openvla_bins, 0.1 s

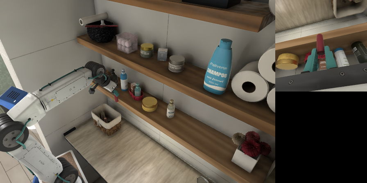R -129 10 1115, 35 50 79, -72 -40 57, 19. Camera 1137, -2 -81 -59

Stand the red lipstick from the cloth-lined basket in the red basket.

144 121 123 132 128 125 39
